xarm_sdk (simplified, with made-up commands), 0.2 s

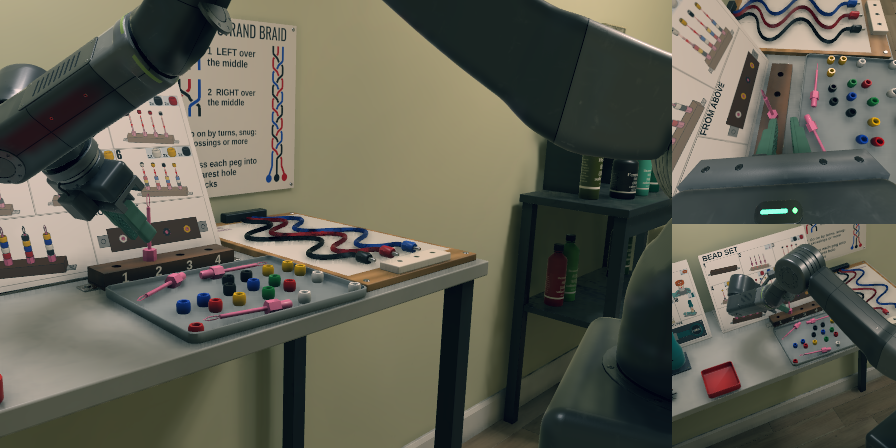R 738 -52 76, -6 -68 -73, -100 8 0, 18. Camera 96 579 272, 47 -86 -20, -88 -48 3
arm.set_servo_cartesian([738.1, -51.9, 76.0, 179.6, -42.9, -94.6])
arm.set_gripper_position(136)

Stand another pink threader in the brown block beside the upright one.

arm.set_servo_cartesian([701.7, -41.7, 67.1, 179.8, -39.6, -84.2])
